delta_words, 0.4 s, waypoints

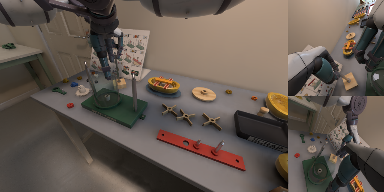R -132 170 407, 2 100 3, -23 -2 97, 119, tips 22 -14 152, 34 130 154, 9 130 155. L -143 194 591, 0 100 1, -94 0 -33, 0, tips 21 -44 152, 25 -67 155, 9 -55 82. Base. Camera 373, 0 61 79, 100 0 0

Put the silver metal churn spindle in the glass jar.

R right 5 down 1 near 2 tipaway 0t500504501i500497500m500499500 L up 6t503483494i503516494m501499497 B500500500
